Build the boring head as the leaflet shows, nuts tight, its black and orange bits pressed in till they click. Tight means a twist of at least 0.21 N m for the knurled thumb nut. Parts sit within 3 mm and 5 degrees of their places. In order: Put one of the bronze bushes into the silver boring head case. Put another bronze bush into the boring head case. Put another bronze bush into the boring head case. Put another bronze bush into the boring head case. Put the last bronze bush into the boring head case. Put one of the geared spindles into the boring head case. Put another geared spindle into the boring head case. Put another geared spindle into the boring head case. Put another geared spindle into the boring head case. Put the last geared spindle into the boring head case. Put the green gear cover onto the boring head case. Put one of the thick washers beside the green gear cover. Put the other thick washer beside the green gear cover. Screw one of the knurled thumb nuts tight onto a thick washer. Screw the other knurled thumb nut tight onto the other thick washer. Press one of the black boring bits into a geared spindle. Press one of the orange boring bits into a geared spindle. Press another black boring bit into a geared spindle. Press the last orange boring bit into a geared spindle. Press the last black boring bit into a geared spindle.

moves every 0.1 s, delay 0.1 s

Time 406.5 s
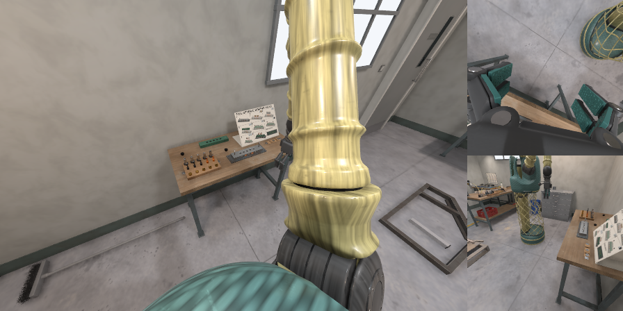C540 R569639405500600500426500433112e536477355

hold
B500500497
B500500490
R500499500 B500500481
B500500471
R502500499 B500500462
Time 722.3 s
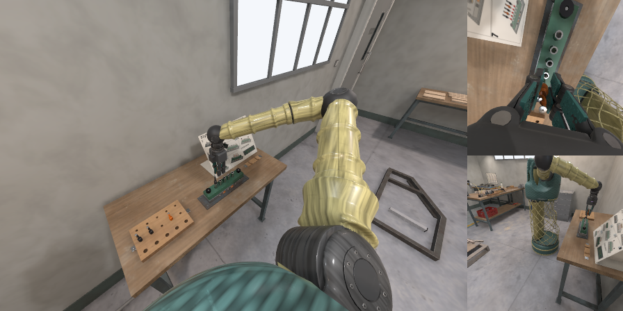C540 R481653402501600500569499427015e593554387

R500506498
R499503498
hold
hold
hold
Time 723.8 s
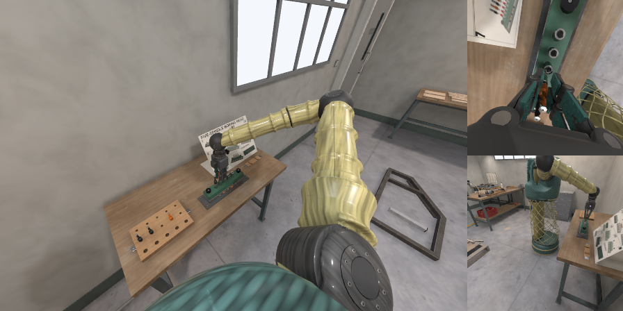C540 R482662402501600500569500427015e592555388

R500509499
R500510499
R500511499500500500500e497506502
R500511499
hold
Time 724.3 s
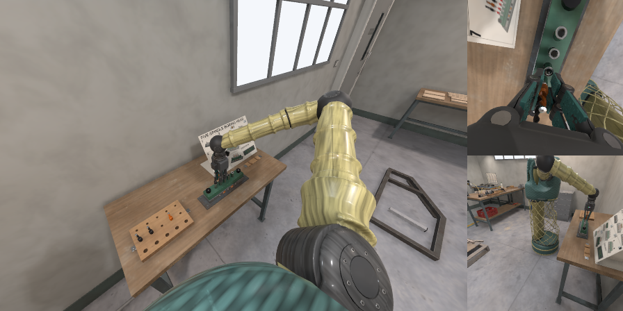C540 R482665402500600500569500427016e591557389

hold
R500504499
R500501499
R500498500
R500495500
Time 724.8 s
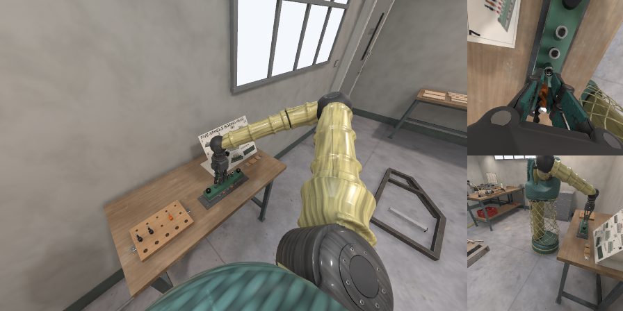C540 R482665402500600500569500427015e591557389

R500495499
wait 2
R500497499
hold
R499499499
R499501499500500500512
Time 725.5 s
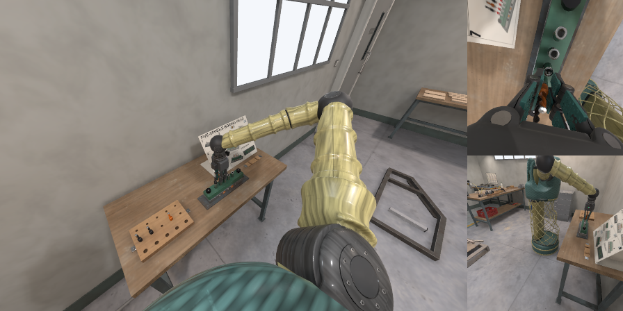C540 R483664402500600500569500427015e591557388

R500502499
hold
R500500500
R499498500
R499489499
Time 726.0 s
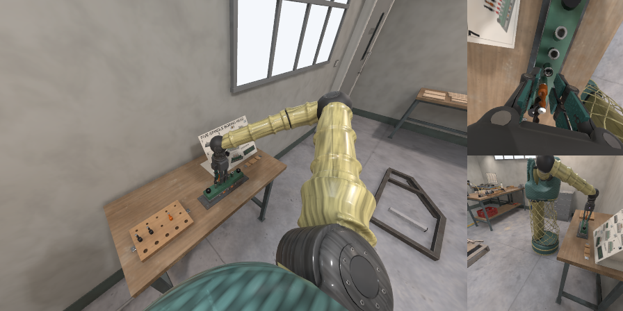C540 R482665402500600500569500427028e591557388

R499480499
R500471499e509496495
R500465499e511495494
R498460498e509491494
R493458495e504488496
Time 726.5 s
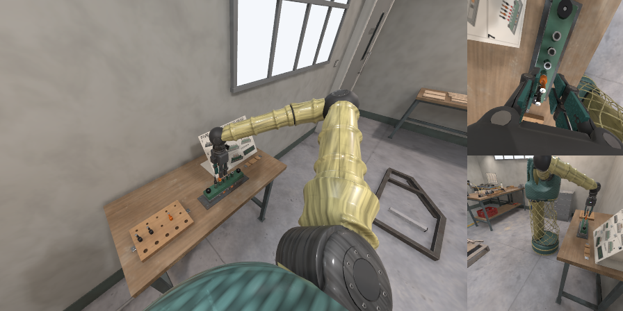C540 R482651402500600500569500427028e595555386

R482465485e490485502
R471476475e474483508
R463492470
R459505467
R458511465e450486514
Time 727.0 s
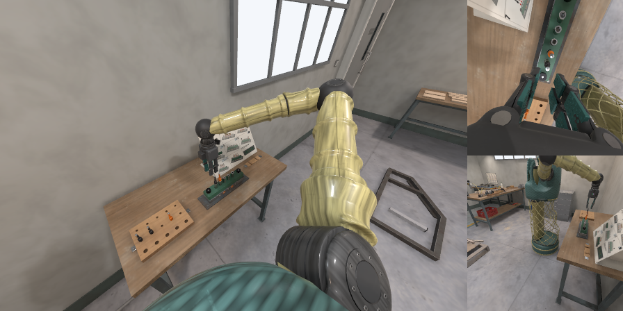C540 R469639391500600500569500427028e587547388

R459513464e448491513
R458513465e447493511
R457513465e444493509
R457512464e443495507
R457512465e444498505
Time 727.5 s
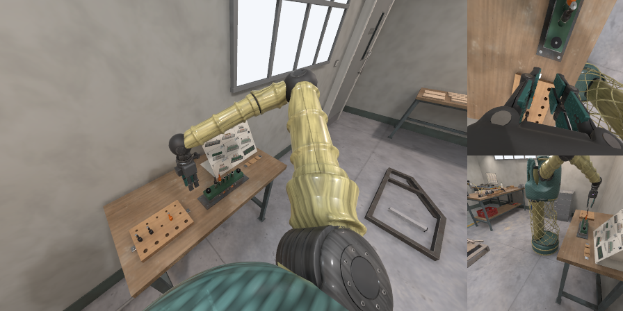C540 R447646372501600500569500427028e558540394

R458513465e443500502
R458513465e443502500
R458513465e442501497
R458513465e443504495
R458513465e444507493
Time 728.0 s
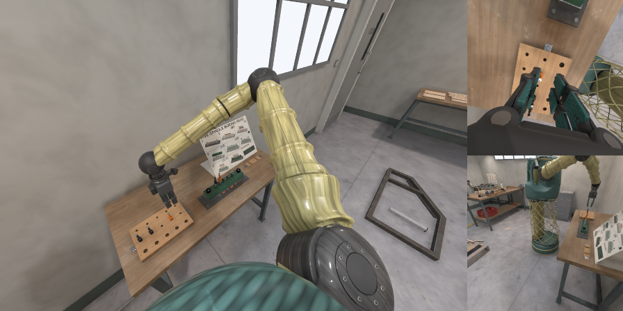C540 R425652353501600500569500427028e526539395

R459515466500500500503e444510491
R463519471e450513491
R470525475
R481531484
R490536492e480521498
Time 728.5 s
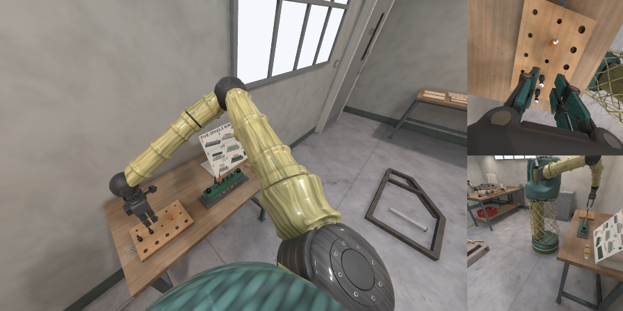C540 R406663337501600500569499427031e498545390

R496536497e488524501
R499533500e490521500
R500528500500500501500e493517500
R500523499e496515501
R501515500
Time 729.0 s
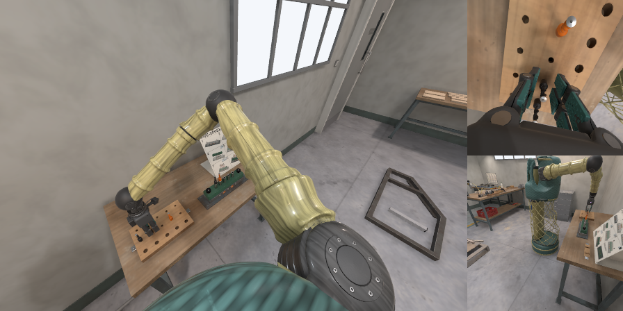C540 R404680335501600500569499427031e489556389

R501508501
R500503500
R500501499
hold
hold
